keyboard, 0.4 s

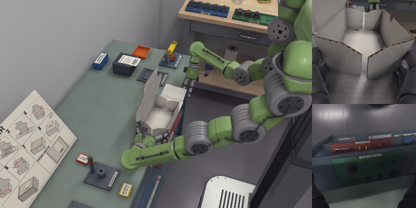R 222 1106 1243, -6 98 -17, -35 -18 -92, 126, tips 18 -101 127, 18 102 129, -18 101 129, -18 -102 129. L 11 1040 873, 36 28 89, 93 0 -38, 126, tips 18 72 146, 18 -73 145, -18 -74 146, -18 73 146. Base. Camera 1921, 2 70 71, 100 -2 0

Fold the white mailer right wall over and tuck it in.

R> a8 r66 s20 middle 0 1 0 L> x11 index 0 -1 0 middle 0 1 0
